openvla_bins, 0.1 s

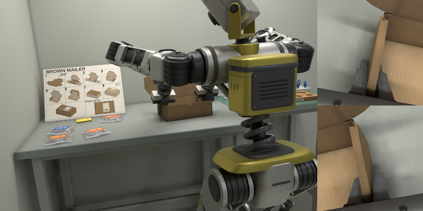R 235 3 1462, -7 79 61, 96 -11 25, 10. L 13 33 1406, -10 79 61, 97 -7 25, 11. Base. Camera 386, -7 -97 -23

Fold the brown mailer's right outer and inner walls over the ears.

128 128 128 129 129 128 19 128 128 128 128 128 128 17 128 128 128
